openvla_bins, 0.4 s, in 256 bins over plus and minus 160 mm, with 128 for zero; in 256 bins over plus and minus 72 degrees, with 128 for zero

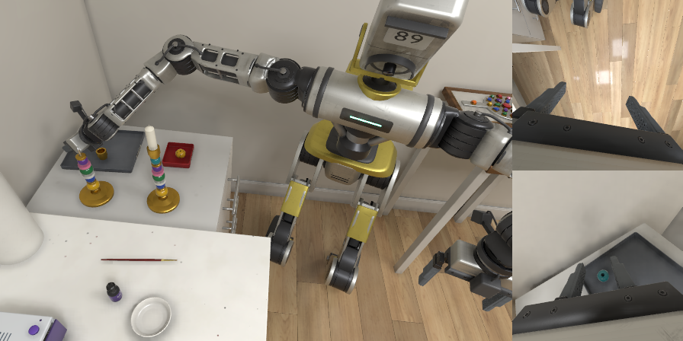R -566 -85 1034, -74 16 65, 43 -64 64, 46. L 388 235 648, -8 68 73, 92 33 -20, 110. Base. Camera 819, 8 -68 -73

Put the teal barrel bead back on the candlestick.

127 141 142 128 128 128 108 128 128 128 128 128 128 255 128 128 128
